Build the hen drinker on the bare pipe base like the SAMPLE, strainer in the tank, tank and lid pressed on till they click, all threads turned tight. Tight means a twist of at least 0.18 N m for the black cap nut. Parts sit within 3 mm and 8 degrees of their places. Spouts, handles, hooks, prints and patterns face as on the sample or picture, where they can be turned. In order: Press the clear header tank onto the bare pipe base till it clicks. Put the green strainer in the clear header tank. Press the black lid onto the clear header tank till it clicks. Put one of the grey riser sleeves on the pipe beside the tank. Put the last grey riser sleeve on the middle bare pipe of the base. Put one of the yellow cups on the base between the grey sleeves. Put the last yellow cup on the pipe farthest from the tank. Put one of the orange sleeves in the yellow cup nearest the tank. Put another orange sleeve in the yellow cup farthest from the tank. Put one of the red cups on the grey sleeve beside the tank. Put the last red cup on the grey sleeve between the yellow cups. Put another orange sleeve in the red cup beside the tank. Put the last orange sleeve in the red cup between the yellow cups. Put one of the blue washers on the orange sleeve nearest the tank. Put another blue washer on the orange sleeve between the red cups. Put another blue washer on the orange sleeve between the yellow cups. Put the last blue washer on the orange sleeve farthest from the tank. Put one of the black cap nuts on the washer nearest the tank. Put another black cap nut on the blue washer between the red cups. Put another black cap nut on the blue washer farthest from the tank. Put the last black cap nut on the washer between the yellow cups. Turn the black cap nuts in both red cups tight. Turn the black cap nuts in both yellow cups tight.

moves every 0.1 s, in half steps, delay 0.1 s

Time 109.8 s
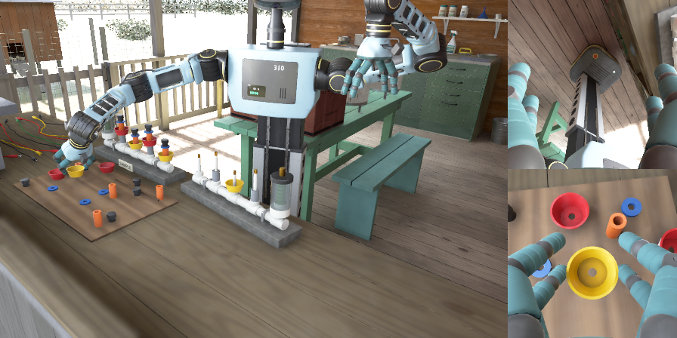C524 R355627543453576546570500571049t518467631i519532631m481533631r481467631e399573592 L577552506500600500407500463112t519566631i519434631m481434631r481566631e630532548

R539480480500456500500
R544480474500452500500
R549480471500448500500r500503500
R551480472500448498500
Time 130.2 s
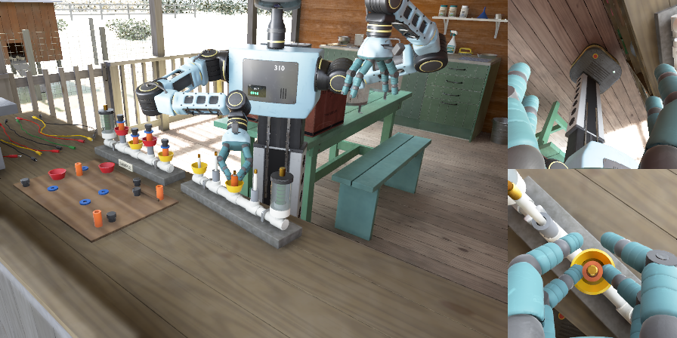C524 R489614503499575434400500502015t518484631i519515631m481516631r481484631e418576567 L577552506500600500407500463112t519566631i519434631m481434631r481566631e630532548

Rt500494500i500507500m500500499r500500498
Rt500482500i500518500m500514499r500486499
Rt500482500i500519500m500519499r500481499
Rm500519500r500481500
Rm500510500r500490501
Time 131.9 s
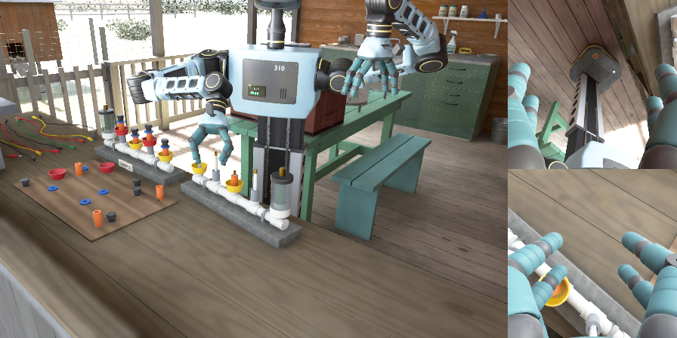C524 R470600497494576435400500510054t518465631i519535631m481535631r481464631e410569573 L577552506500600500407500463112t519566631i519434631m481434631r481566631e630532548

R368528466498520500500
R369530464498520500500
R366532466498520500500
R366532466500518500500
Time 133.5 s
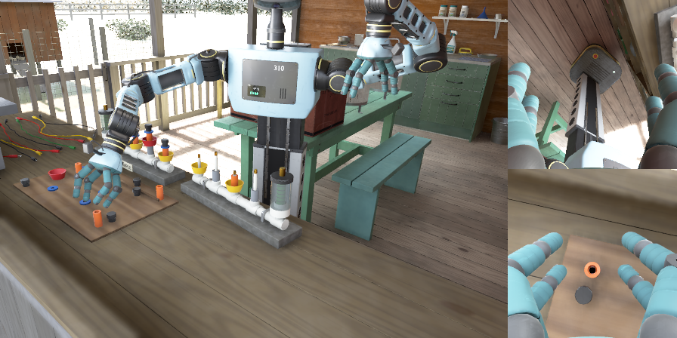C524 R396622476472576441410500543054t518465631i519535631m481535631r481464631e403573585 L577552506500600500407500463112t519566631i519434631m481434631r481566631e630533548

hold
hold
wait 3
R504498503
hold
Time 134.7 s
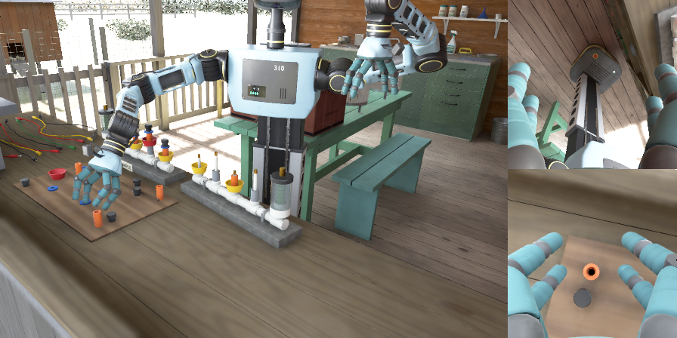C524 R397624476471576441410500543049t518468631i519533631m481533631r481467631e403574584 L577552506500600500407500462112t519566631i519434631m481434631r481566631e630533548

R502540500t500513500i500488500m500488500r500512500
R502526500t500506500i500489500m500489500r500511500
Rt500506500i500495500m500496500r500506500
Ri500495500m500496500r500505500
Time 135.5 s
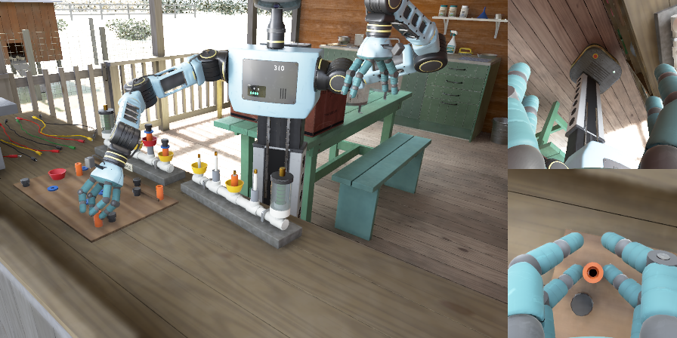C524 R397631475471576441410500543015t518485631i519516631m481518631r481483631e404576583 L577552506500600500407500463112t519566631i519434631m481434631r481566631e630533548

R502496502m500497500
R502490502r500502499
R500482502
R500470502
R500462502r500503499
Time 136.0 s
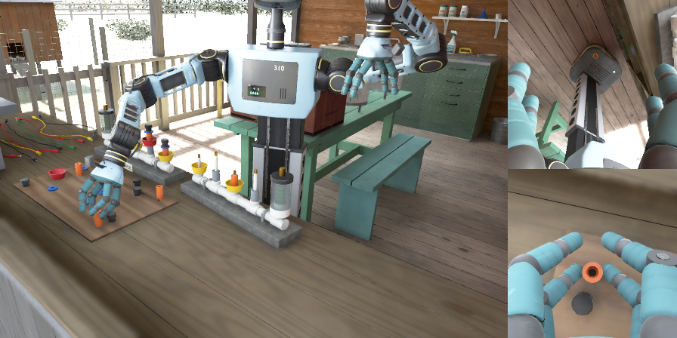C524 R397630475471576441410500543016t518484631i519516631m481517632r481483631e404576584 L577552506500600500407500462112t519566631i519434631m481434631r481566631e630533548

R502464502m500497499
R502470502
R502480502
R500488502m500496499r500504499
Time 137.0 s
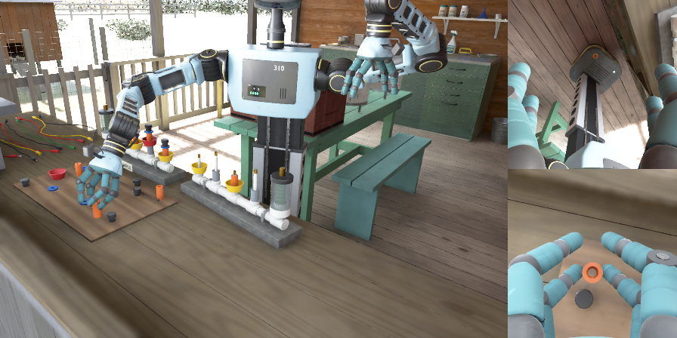C524 R397623475471576441410500543016t518484631i519516631m481517631r481483631e403574584 L577552506500600500407500462112t519566631i519434631m481434631r481566631e630533548

R519490518500490500500
R537482530500480500500
R553474542498470500500r500505498
R566466555498460500500m500495498
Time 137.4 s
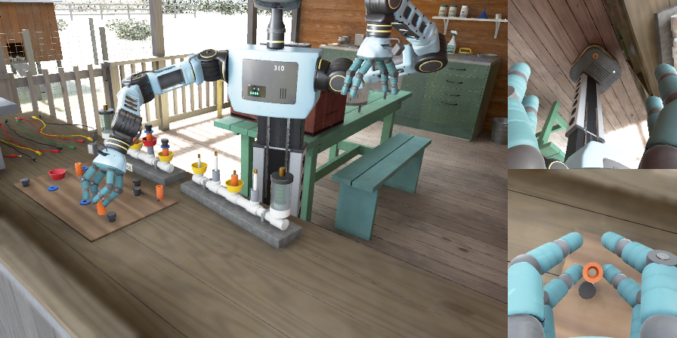C524 R402621479476575439407500536016t518484631i519516631m481517631r481483631e401573588 L577552506500600500407500463112t519566631i519434631m481434631r481566631e630533548

R577462563500454500500
R584458567500450498500
R588458569500448498500e478470559
R590458570500448498500
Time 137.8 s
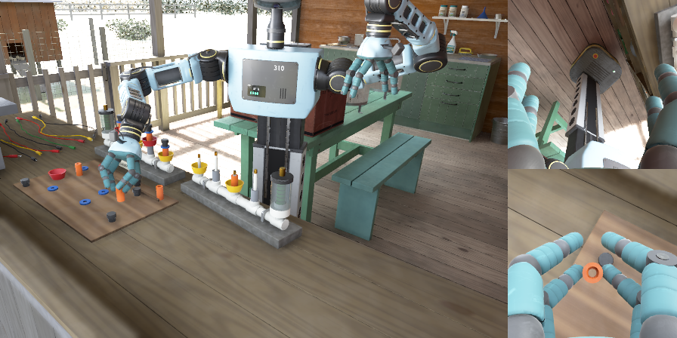C524 R412616487490575435401500515016t518484631i519516631m481517631r481483631e397570596 L577552506500600500407500462112t519566631i519434631m481434631r481566631e630533548

R589458572500448498500
R591458572500448498500m500495498r500506498
R589458572500448498500
R590456570500446498500
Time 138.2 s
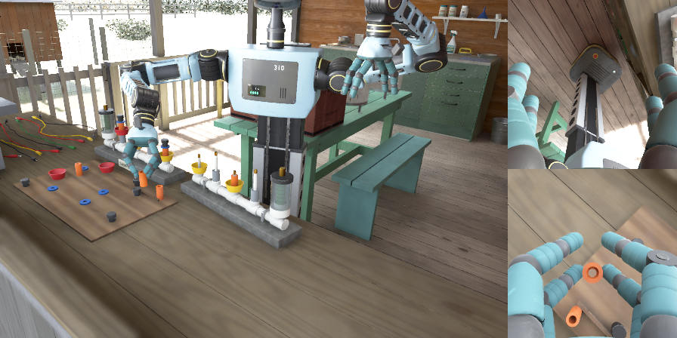C524 R428609500511575435401500484016t518484631i519516631m481517631r481483631e394565607 L577552506500600500407500462112t519566631i519434631m481434631r481566631e630532548

R590456570500446500500m500494499
R591456572500446500500
R591458572500448498500
R589458572500448498500
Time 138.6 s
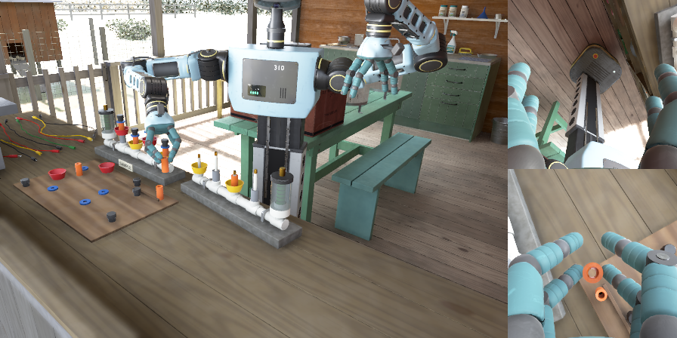C524 R441603510526575439408499460016t518484631i519516631m481517631r481483631e393563612 L577552506500600500407500462112t519566631i519434631m481434631r481566631e630532548

R589460572502446498500m500494498
R589462574500446498500
R589466572500446498500
R582474566500452498500
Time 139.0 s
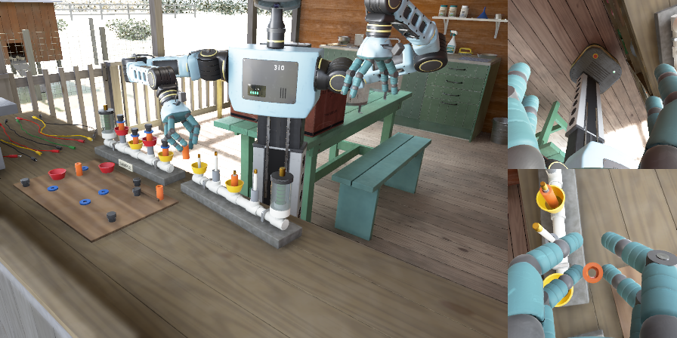C524 R455597521542575449423500436016t518484631i519516631m481516631r481483631e393561615 L577552506500600500407500462112t519566631i519434631m481434631r481566631e630532548

R570484557500458500500
R551496541500470500500r500507498
R533506527500480500500
R517508516
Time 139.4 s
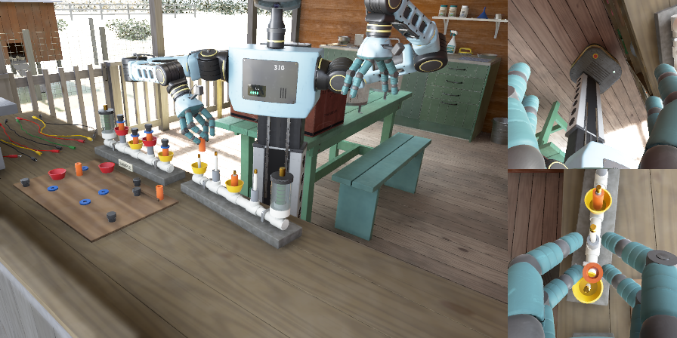C524 R466595530551575459438499421016t518484631i519516631m481516631r481484631e393561615 L577552506500600500407500463112t519566631i519434631m481434631r481566631e630532548

hold
Rm500493497
hold
hold
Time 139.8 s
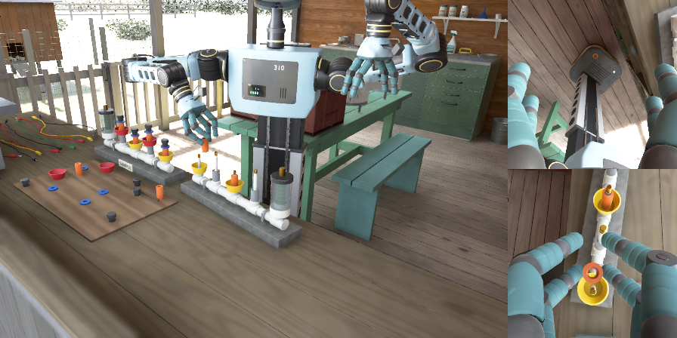C524 R467596531553575461441500419016t518484631i519516631m481516631r481483631e393561614 L577552506500600500407500463112t519566631i519434631m481434631r481566631e630532548

hold
hold
R492500507
R485500513
R477502520
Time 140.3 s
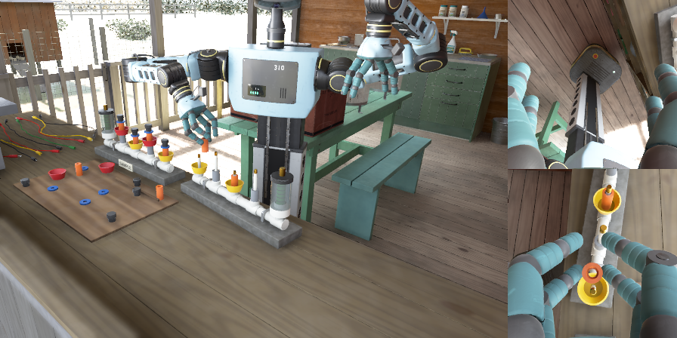C524 R467596531553575461441500419016t518484631i519516631m481516631r481483631e393561615 L577552506500600500407500462112t519566631i519434631m481434631r481566631e630532548

R473504523r500508498
R476508519
R483510515
R490514508m500493498
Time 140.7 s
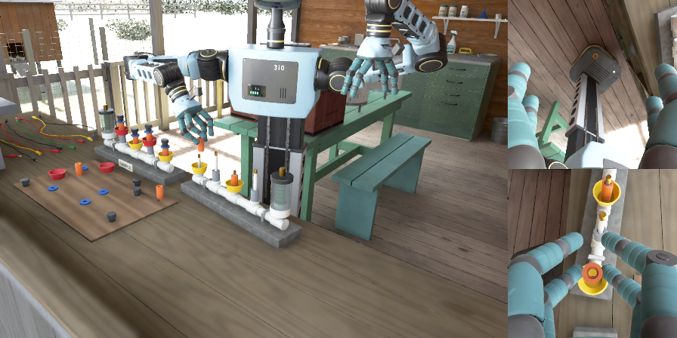C524 R463597534553575461441500420016t518484631i519516631m481516631r481484631e393559621 L577552506500600500407500462112t519566631i519434631m481434631r481566631e630532548

R495518505502498500500
R497520504r500508497
R499522504
R500528502500500500500
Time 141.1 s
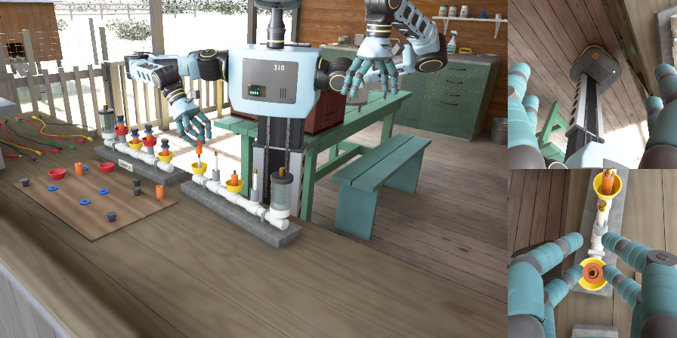C524 R462599535553576462441500419016t518484631i519516631m481516631r481484631e393560622 L577552506500600500407500462112t519566631i519434631m481434631r481566631e630532548

R502536502m500493498
R502548502
R500554502
R499550504m500492498
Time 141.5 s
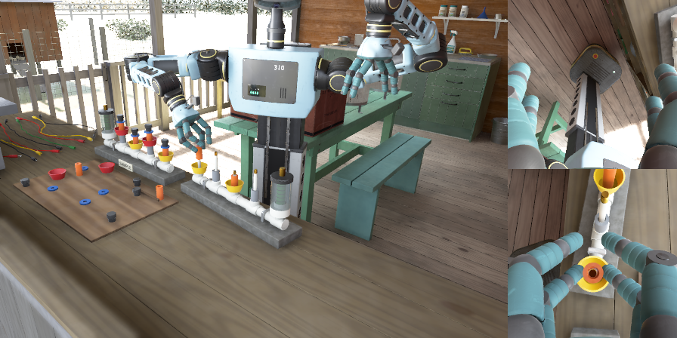C524 R462605534553576462441500419016t518484631i519516631m481517631r481484631e393561622 L577552506500600500407500463112t519566631i519434631m481434631r481566631e630532548

R499540504
R499530504
R502524502
R502516502
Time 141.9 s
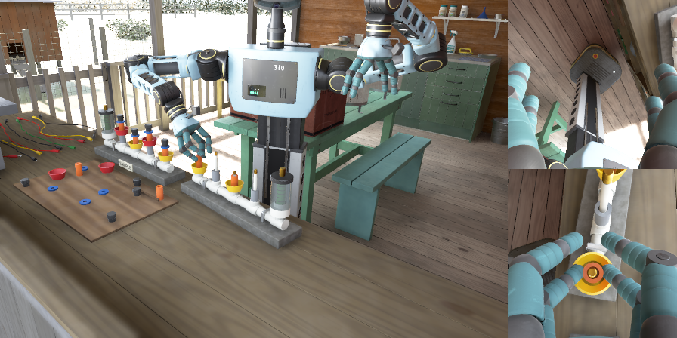C524 R462612535553575462441500419016t518484631i519516631m481517631r481484631e393562621 L577552506500600500407500462112t519566631i519434631m481434631r481566631e630532548

hold
hold
R500500502r500507497
hold
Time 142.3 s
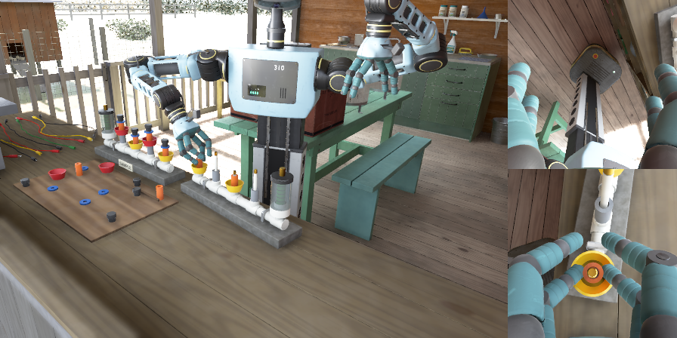C524 R462614535553576462441500419016t518484631i519516631m481517631r481484631e393563621 L577552506500600500407500463112t519566631i519434631m481434631r481566631e630532548

Rm500491497
hold
Rt500494500i500506500m500497498r500501498
Rt500483500i500518500m500512499r500488499
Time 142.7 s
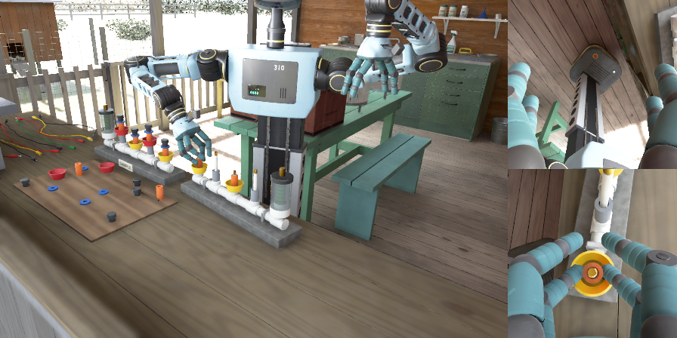C524 R462614535553576462441500419016t518484631i519516631m481516631r481484631e393563621 L577552506500600500407500462112t519566631i519434631m481434631r481566631e630532548

Rt500472500i500529500m500528499r500472499
Rt500470500i500531500m500538499r500463499
Rm500528499r500473500
Rt500490499m500515500r500486500
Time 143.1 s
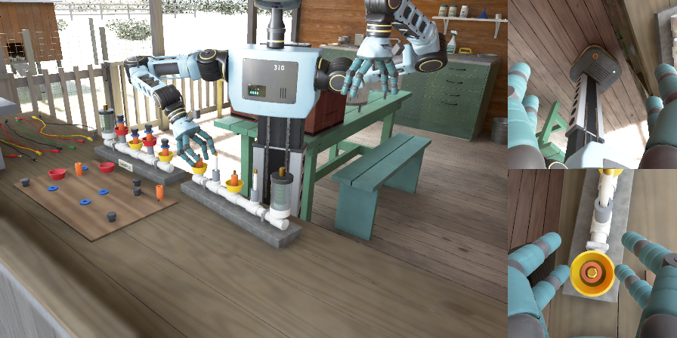C524 R462614535553576462441500419066t518458632i519540632m481538631r481462631e393563621 L577552506500600500407500462112t519566631i519434631m481434631r481566631e630532548

hold
hold
R502498502
R500486502
R498470502500502500500
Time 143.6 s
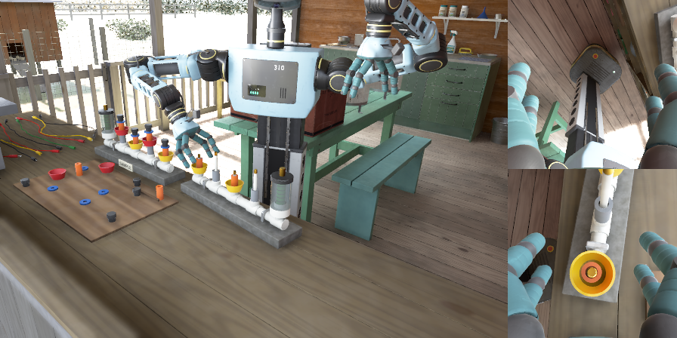C524 R462614535553576462441500419088t518448631i519552631m481553631r481448631e393563621 L577552506500600500407500463112t519566631i519434631m481434631r481566631e630532548

R490444500500506500500
R475426495500514500500
R443426488500530500500
R412438482500548500500
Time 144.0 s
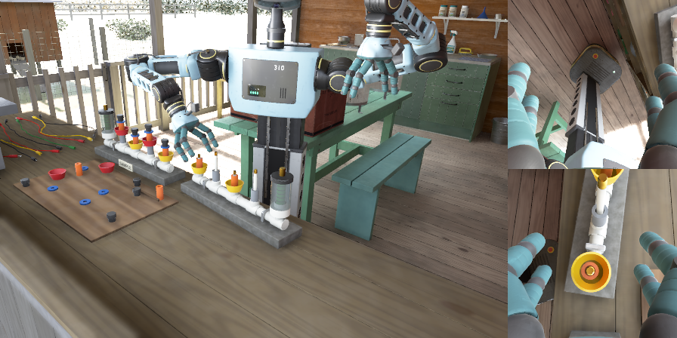C524 R459605534551576459438500422088t518448631i519552631m481553631r481448631e393560624 L577552506500600500407500463112t519566631i519434631m481434631r481566631e630532548

R386464478500564500500
R372488479498574500500
R366508484498580502500
R364520488500582502500
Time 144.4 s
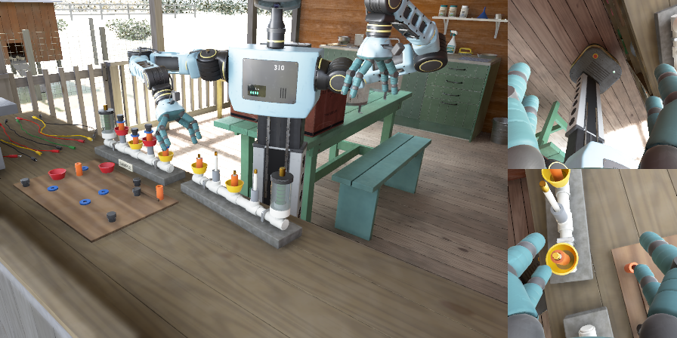C524 R444600530538576447418501442088t518448631i519552631m481553631r481448631e394556631 L577552506500600500407500462112t519566631i519434631m481434631r481566631e630532548

R365528492500582502500e508492532
R364532496500582502500e505498524
R363532502500584502500
R362532506500584502500
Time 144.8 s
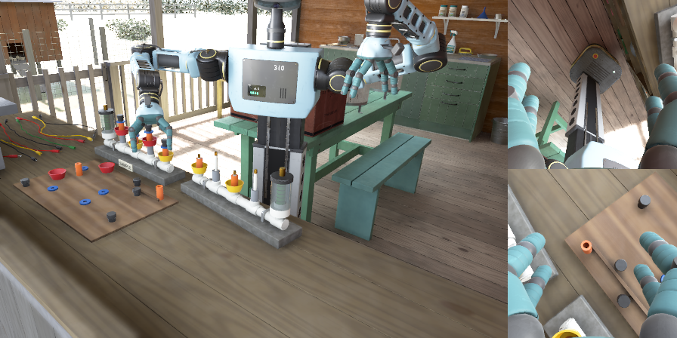C524 R422604528512576436401501483088t518448631i519552631m481553631r481448631e396554637 L577552506500600500407500462112t519566631i519434631m481434631r481566631e630532548

R363532512500584502500
R364532517500584502500
R365532521500584502500
R366532525500584502500
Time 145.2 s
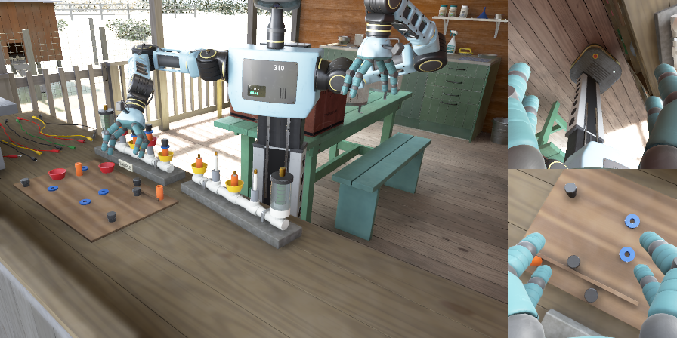C524 R400609529483576437404501528088t518448631i519552631m481553631r481448631e396554638 L577552506500600500407500463112t519566631i519434631m481434631r481566631e630532548

R367532531499584504500
R368532536499586504500
R371534540502586502500
R372534545502588502500
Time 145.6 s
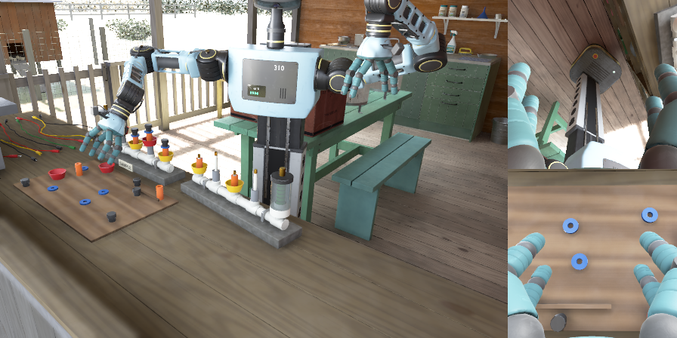C524 R378614533457576451426501567088t518448631i519552631m481553631r481448631e395556635 L577552506500600500407500462112t519566631i519434631m481434631r481566631e630532548

R375536550502588502500
R377536552502590502500
R380536557502590502500
R383536559502590502500
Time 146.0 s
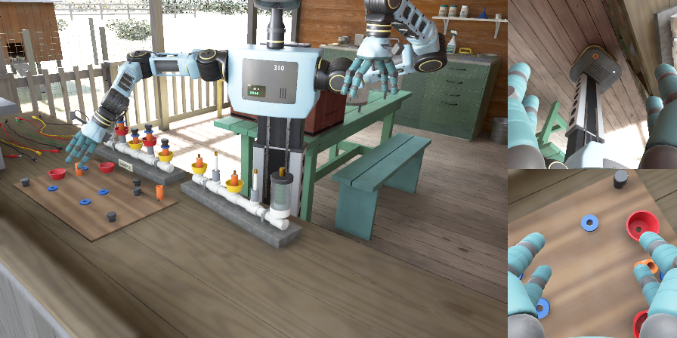C524 R357619540439576477465501594088t518448631i519552631m481553631r481448631e394560628 L577552506500600500407500463112t519566631i519434631m481434631r481566631e630532548

R398534556502584502500e498530432
R416530550502572502500e499524434
R439522536502554502500
R458514526500538502500
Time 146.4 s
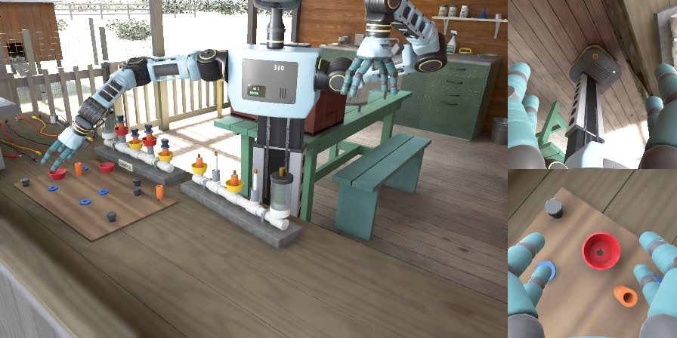C524 R339625549436576507510500599088t518448631i519552631m481553631r481448631e393564618 L577552506500600500407500463112t519566631i519434631m481434631r481566631e630532548

R478506516500522502500
hold
hold
R502500502
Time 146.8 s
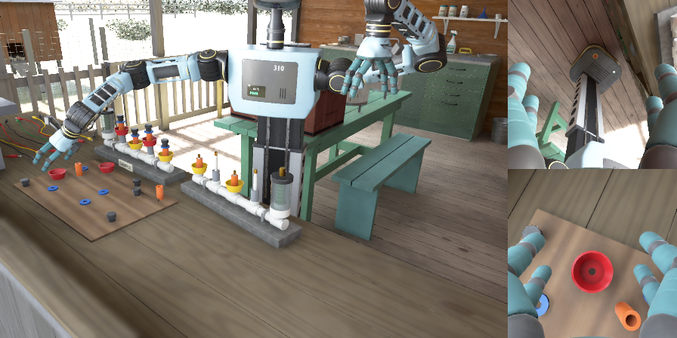C524 R334627552437576517527500596088t518448631i519552631m481553631r481448631e393566613 L577552506500600500407500462112t519566631i519434631m481434631r481566631e630533548

hold
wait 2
R500520502t500506500i500495500m500494500r500507500
R500538500t500512500i500489500m500488500r500513500
R500548500t500512500i500489500r500513500
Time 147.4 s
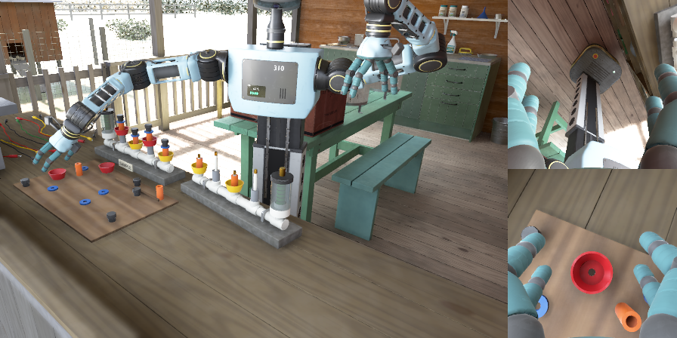C524 R334628553437576518527500596086t518449631i519552631m481552631r481449631e393566613 L577552506500600500407500462112t519566631i519434631m481434631r481566631e630532548

R500540500t500512500i500489500m500489500r500513500
R500526502t500505500i500489500m500489500r500505500
R502512502t500505500i500496500m500495500r500505500
Rt500504500i500495500m500495500r500504500
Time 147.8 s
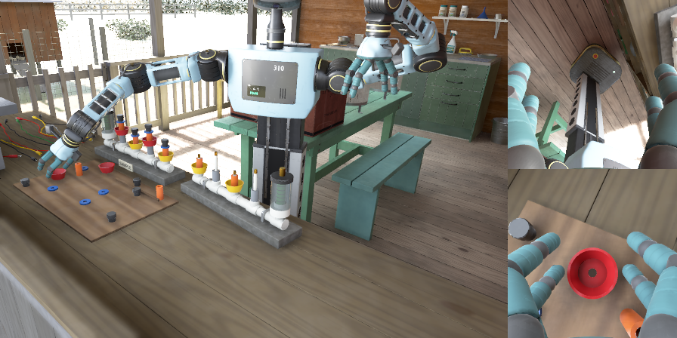C524 R333634552437576518527500596059t518463631i519539631m481539631r481463631e394568611 L577552506500600500407500462112t519566631i519434631m481434631r481566631e630532548

Rt500502500
Rt500506499i500490499m500491499r500509499
Rt500502500i500497500m500497500r500503500
R502490500t500506499i500492499m500491499r500509499
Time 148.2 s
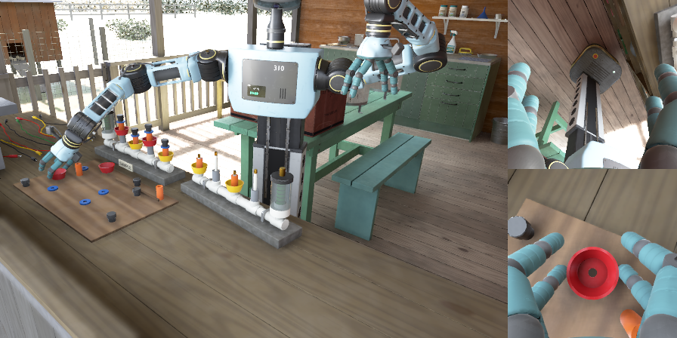C524 R333635552437576518527500596050t518467631i519533631m481534631r481467631e394569611 L577552506500600500407500463112t519566631i519434631m481434631r481566631e630533548

R502482500t500498500i500502500m500499500r500499500
R502470500m500500499
R502462502
R502462502
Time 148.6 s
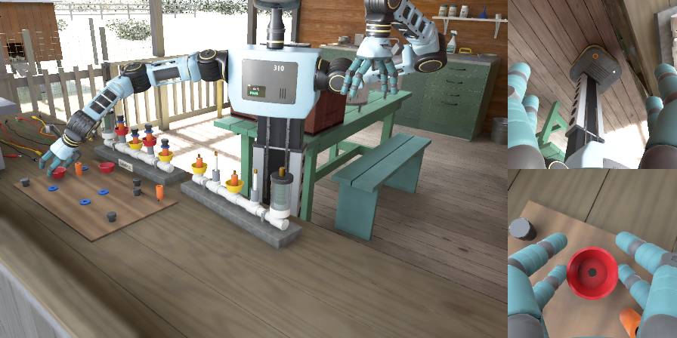C524 R333633552437576518527500596046t518468631i519531631m481533631r481467631e394568612 L577552506500600500407500462112t519566631i519434631m481434631r481566631e630532548

R502468502m500499500
Rr500501500
hold
hold
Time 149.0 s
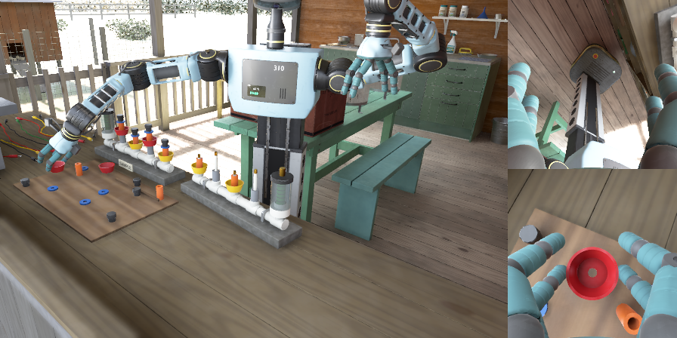C524 R333628552437576518527500596049t518467631i519532631m481533631r481466631e393566613 L577552506500600500407500463112t519566631i519434631m481434631r481566631e630532548

hold
R507484497500498500500m500499501
R518472493500494500500r500502501
R543460482500486500500
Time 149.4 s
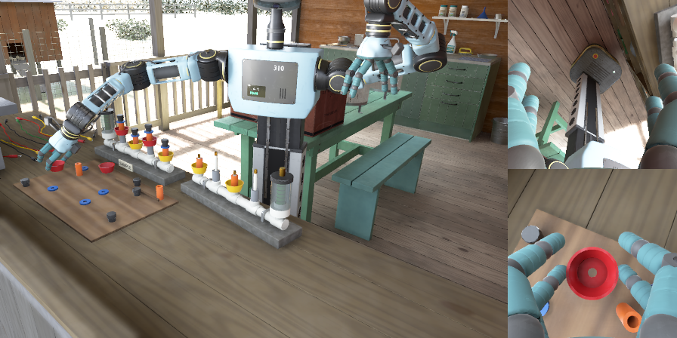C524 R334627552437576517527500596049t518467631i519532631m481533631r481466631e393566613 L577552506500600500407500463112t519566631i519434631m481434631r481566631e630532548

R569454472500478500500
R596454459500468500500r500502500
R617456449500462500500
R628462443500458500500
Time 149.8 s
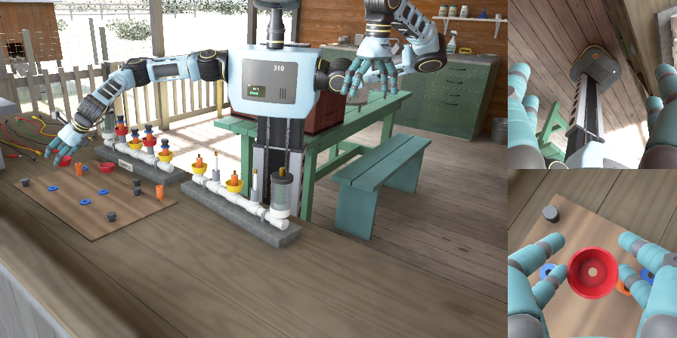C524 R344620547435575509514500599049t518467631i519532631m481534632r481467632e393564616 L577552506500600500407500462112t519566631i519434631m481434631r481566631e630532548

R635466440500458500500m500498499r500502499
R635470440500456498500
R637470439500456498500
R637472439500456498500
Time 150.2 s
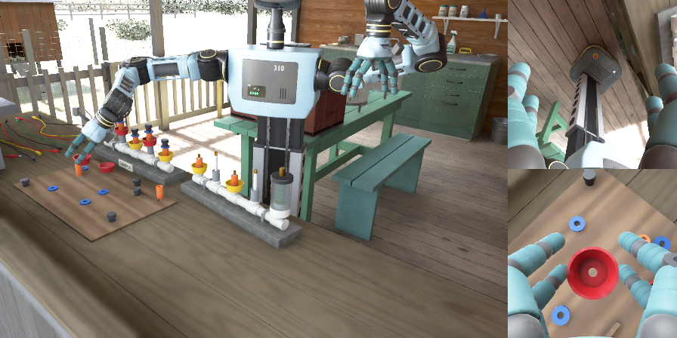C524 R368614536435575492488500599049t518467631i519532631m481533631r481467631e393563616 L577552506500600500407500463112t519566631i519434631m481434631r481566631e630532548

R639472439500456500500e503506458
R639472439500456500500m500498500e504506450
R639472439500454500500e506504444
R639472439500454498500m500497500
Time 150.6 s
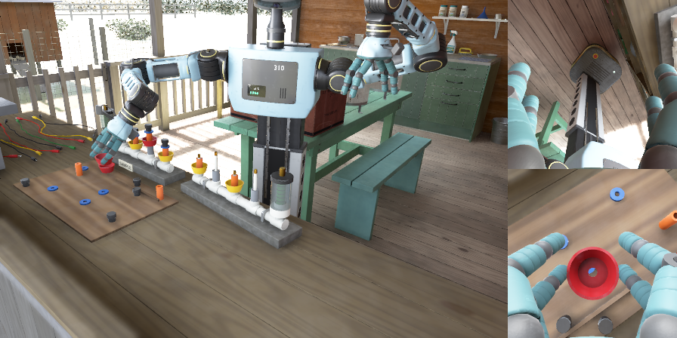C524 R387610527438575478468500595049t518467631i519532631m481533631r481467631e393564612 L577552506500600500407500463112t519566631i519434631m481434631r481566631e630532548

R637472439500454498500
R637472439500454498500r500501500
R637472441500454500500
R637472441500456500500
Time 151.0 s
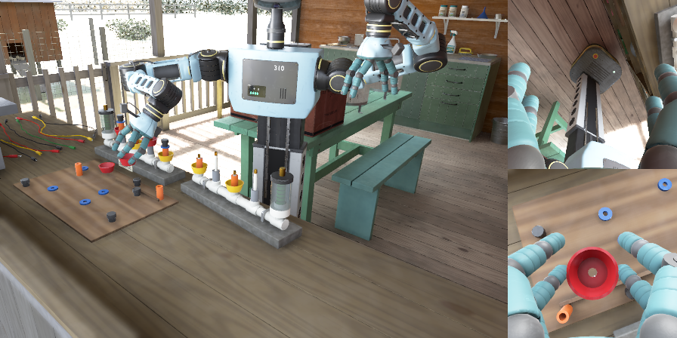C524 R409606517445575464445500584049t518467631i519532631m481533631r481467631e395565601 L577552506500600500407500463112t519566631i519434631m481434631r481566631e630532548

R637470441500456500500
R637470439500456498500
R637472441500454498500
R637472441498454498500
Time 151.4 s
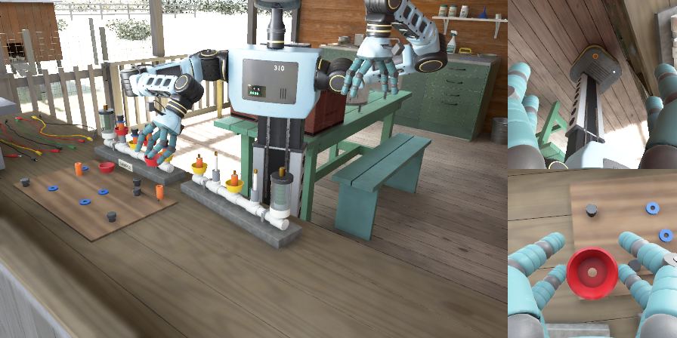C524 R431601507455576453427499568049t518467631i519532631m481533631r481467631e400567588 L577552506500600500407500463112t519566631i519434631m481434631r481566631e630532548

R637472441498454500500
R637470441498456500500r500502499
R637470441498456500500m500498499
R637472443498456498500
